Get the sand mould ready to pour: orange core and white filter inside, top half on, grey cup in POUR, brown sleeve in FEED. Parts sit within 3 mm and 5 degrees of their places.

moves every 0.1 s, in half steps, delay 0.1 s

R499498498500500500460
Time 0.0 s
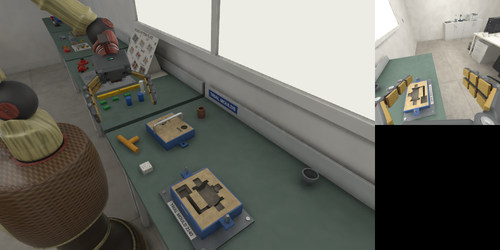C537 R457576367536548420408503461132e356477396

R494506507504498501460
R490518518508496500460
R484534535516492502500
R478550550522488503460
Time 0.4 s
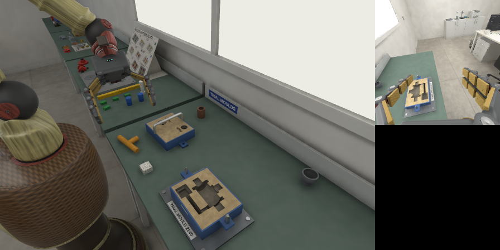C537 R456579370537551423409504459127e355477396

R470560567527484506460
R468564577531484509460
R466564582535484510460
R463566586534484512460
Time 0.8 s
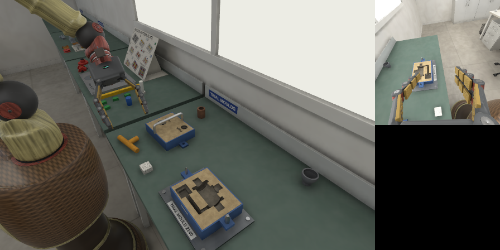C537 R450593384542566438413509451093e351478393

R463566586534484514460
R463566586531484517460e499504494
R465566586530484519460
R463566586530484519460
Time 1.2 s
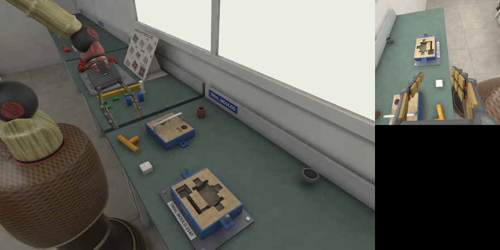C537 R442607403540582459418511444075e350478392

R464568582528486521500
R465572580528486523500
R468576577525486524500
R469580573525486526500
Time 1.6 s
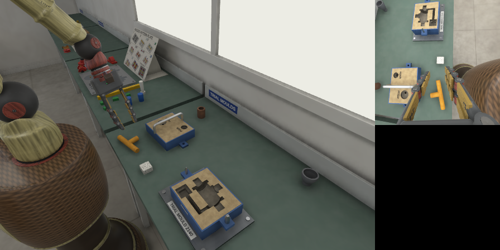C537 R434622420530593479422510438039e357478396

R470586565522486528500
R475592556520486527500
R482592541516488526500
R488586526515490524500
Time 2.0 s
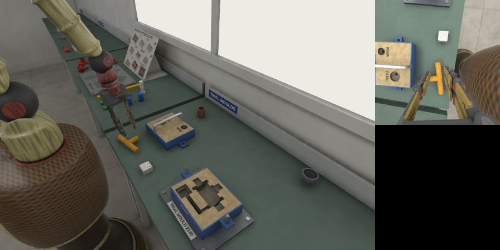C537 R428641434512599493427504431039e376480408

R493570513510492517500
R495552505506494510500
R496530501
hold
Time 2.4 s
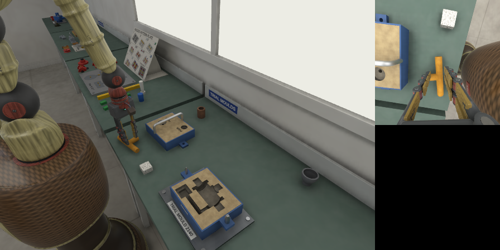C537 R427655437500600499431499428039e396487418

R499500498502500500500
hold
hold
hold
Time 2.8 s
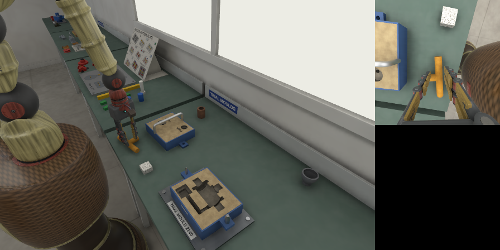C537 R427656437500600500431500428039e398488419

hold
R498496500
R497494497
hold
hold
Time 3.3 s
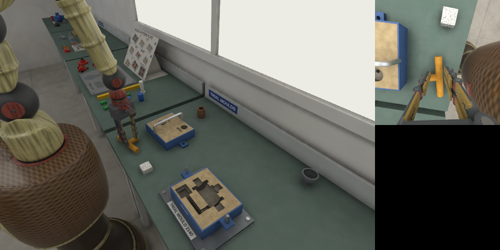C537 R427656437500600500431500428039e398488419

hold
R497512497
R493526496500498500500
R493532496
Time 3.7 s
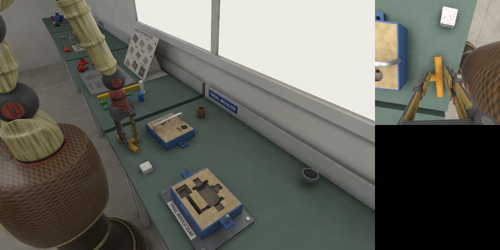C537 R426657437500600500431500428039e399488419

R499526498500500500480
R500516498
R500506498
R499500498
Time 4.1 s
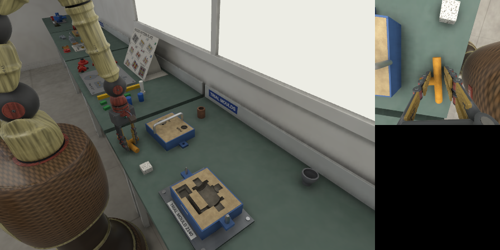C537 R426663436499600499431499428039e404493422

hold
hold
hold
hold
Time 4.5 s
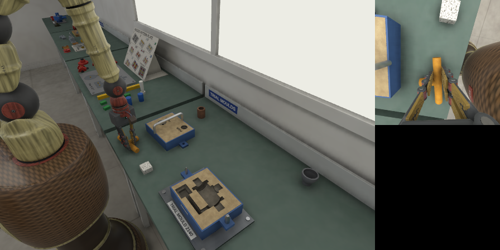C537 R426663436499600500431499428024e404493422

hold
R501480496500500500493
R506462491500502500504
R522448474
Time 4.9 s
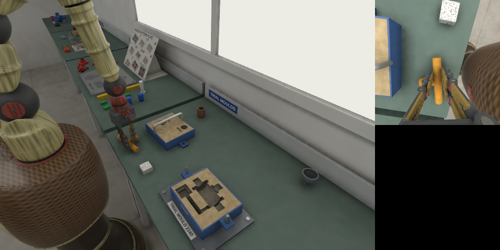C537 R426661436499600499431499428023e403492422

R539444458500504500500
R556446443502506500500
R565450435500506500500
R570456430500506502500
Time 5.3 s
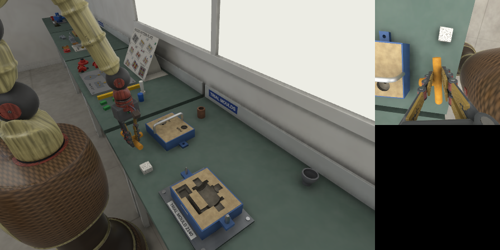C537 R435650427499600501429500430023e397486412

R573462427498506501500
R573466425498506500500
R571468424498506500500
R571470424498506500500
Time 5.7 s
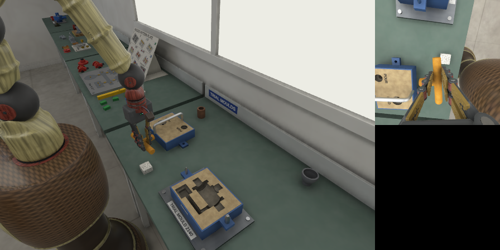C537 R451643412498600502426500433023e398484403

R573474425498506500500
R573476425500506500500
R573478425500506500500
R573480425500506500500
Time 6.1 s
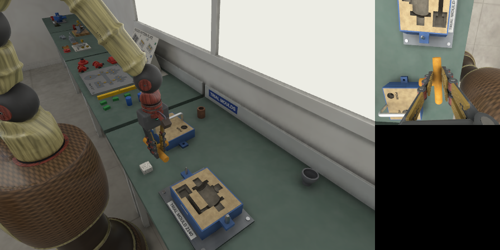C537 R467638397497600503423500437023e404486396

R573484425498506500500
R573488425498506500500
R575490425500506498500
R573494425500506498500
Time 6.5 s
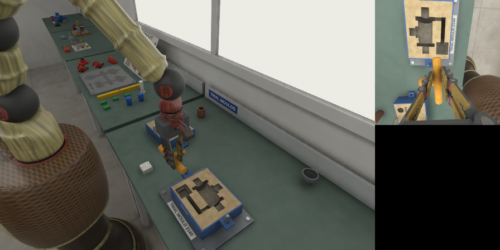C537 R483635381497600503420499440023e413490389

R571500424500508500500
R573506425
R570514428500506500500
R560528438499506498500
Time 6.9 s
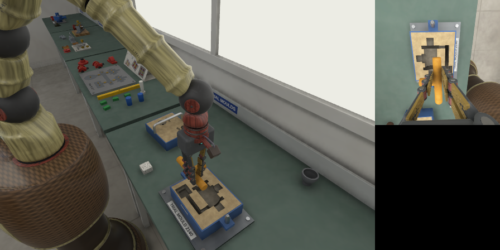C537 R500636365496600504417499444023e424497381

R546536453499506498500
R525536471
R509530488
R500516498
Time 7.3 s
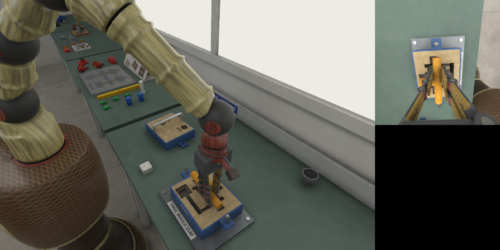C537 R509644356496600504415499447023e434506375

hold
hold
hold
hold
hold
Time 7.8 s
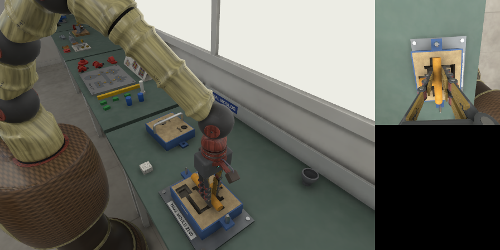C537 R509646356497600504415499447023e435508374

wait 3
R498496501
R501496506502500500500
R504498509
R504498509502498500500
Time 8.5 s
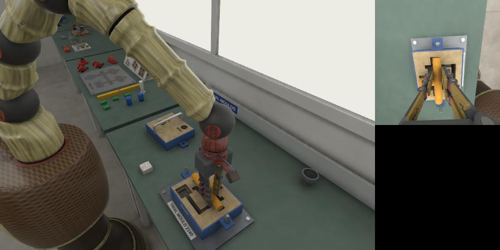C537 R509646357496600504415499447023e435508375

R501500506
R500502502
R498506500
R496508499
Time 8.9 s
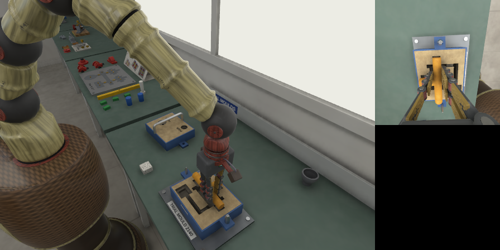C537 R510647358496600505416499446023e436509375

R496506499
R499502498
R500500498
R499502498
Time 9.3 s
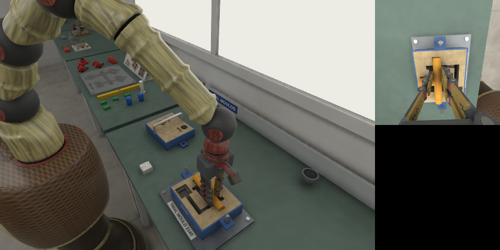C537 R510649358496600505416499446023e437510375

R498504500497500497500
R498504501495500495500
R497502503495500497500
R498502501497500497500
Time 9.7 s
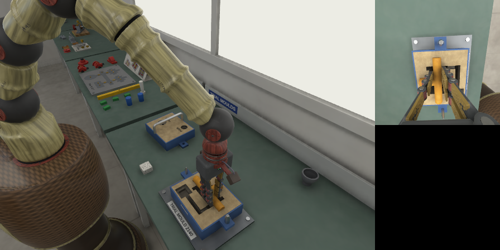C537 R511651358498600502416500446023e437510375

R496502501
hold
hold
R498496500
R498496500500500500510
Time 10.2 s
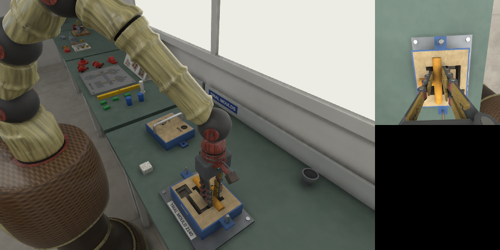C537 R510652358499600501416500446023e437510376

R498496500500500500504
R496494499
hold
hold
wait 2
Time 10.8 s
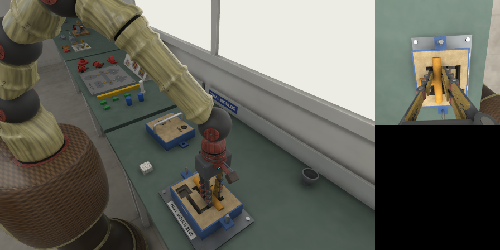C537 R510651358499600501416500446027e437510376

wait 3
R496494499
R496478499
R496460501500502500500
R481448512500510498500
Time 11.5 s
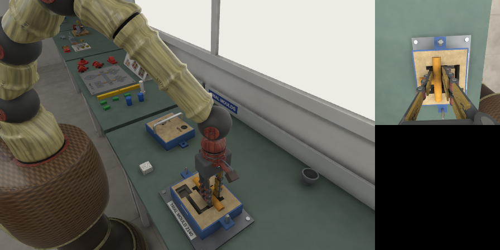C537 R510649358499600501416500446027e436509376

R459448525501518494529
R435458540504534491500
R420470551507550489500
R413484556511558490500
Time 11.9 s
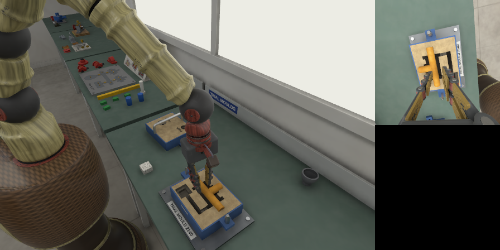C537 R501640365505600502407505463027e426499380

R415492556512558491500
R415500556514558493500
R413502556516558493500
R411506555518556494500
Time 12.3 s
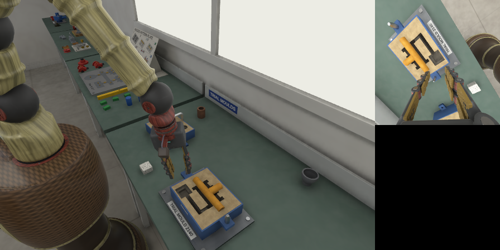C537 R482639377514599507401513506048e411490385

R413506556518556494500
R415512556520556494500
R415516556523554497500
R415522556525554498500
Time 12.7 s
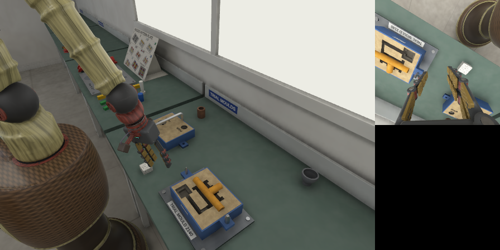C537 R464642389523597512413514548057e397486389

R419526555525554498500
R431534550523548499500
R445538543522538501500
R466536529516524502500
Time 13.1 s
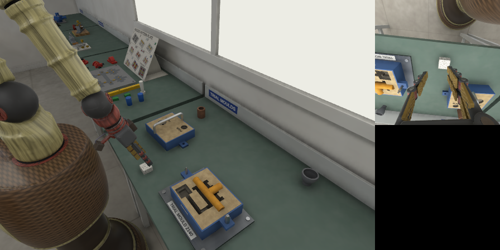C537 R449649400530594518438504578057e383490393

R484530515508512502500
R497516505504504501500
hold
hold
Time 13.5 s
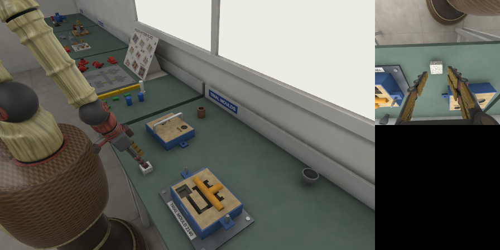C537 R446654403531593521445499583057e379497394

hold
R500510498
R504524499
R506528499
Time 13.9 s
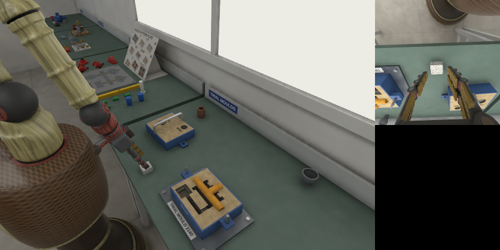C537 R446656403530593522444499583056e380497394

R506522501500500498479
R503512503
R501504502
hold
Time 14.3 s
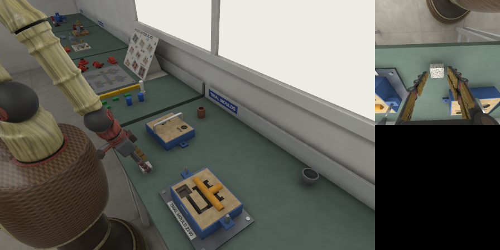C537 R447661403531593522444499583056e381503394

hold
hold
hold
R499498498500500500493
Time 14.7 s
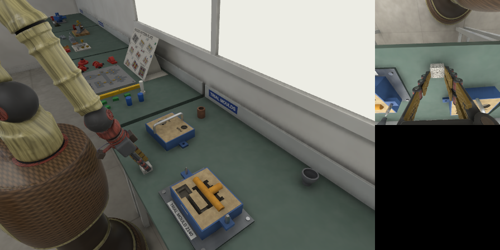C537 R448661403531593522444499583039e382503394

Re508496500
hold
R498498500
hold
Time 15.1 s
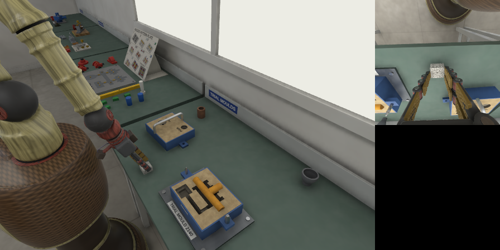C537 R448661403531593522444499583039e383502394

hold
hold
R501480496
R506460491
R522448474
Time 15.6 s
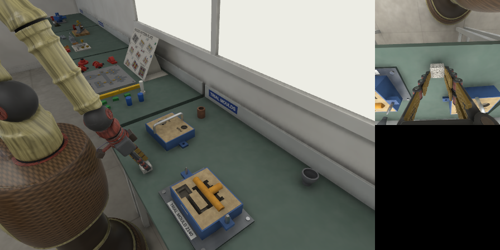C537 R448658403531592522444499583039e382502394

R541448458
R559450440
R568456430500502500500
R573464425
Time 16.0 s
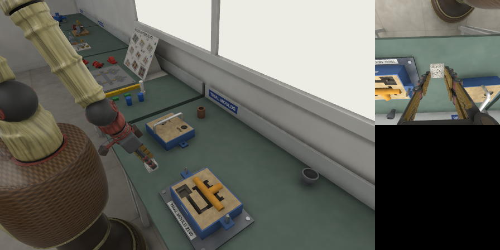C537 R458648393531593522444499583039e387493391

R574470423
R574474423
R574480423
R566488429499502498500
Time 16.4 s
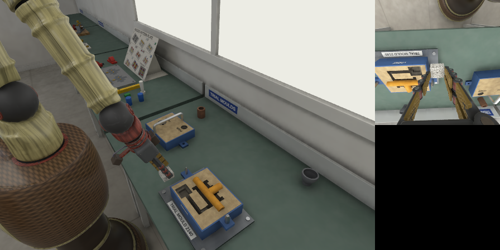C537 R474643377531593522445498583039e398491383

R557496439
R539506458
R522512474
R509508490
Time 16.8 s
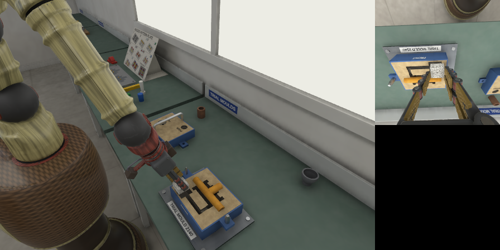C537 R485643366531593522445499584039e406495376

R501500496
hold
hold
hold
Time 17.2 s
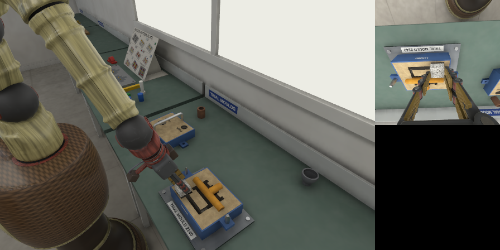C537 R486644365532592521445499584039e408496375

R500502502500500502500
R501504504
R499506504
R498506501
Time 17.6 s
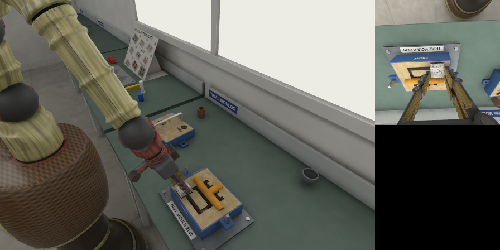C537 R487645366531593521445499584039e409497375

R496508501
R496508499
R498506500
R498508500
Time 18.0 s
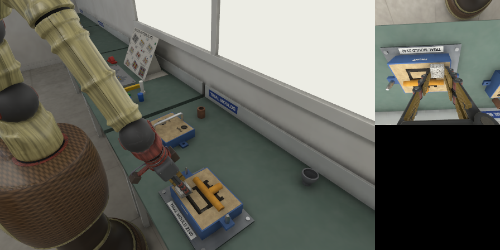C537 R487647366531593521445499584039e410498375

R498512500
R496512499
R496510499
hold
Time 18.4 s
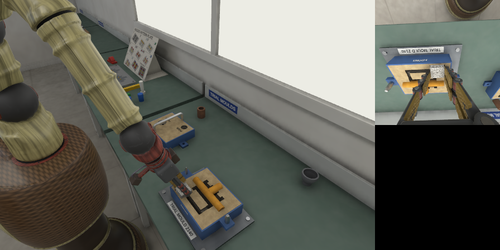C537 R487649366531593521445499584039e411499374

R496506501
hold
R496506501500500502510
R496504501
R496498499500500500500
R496496499
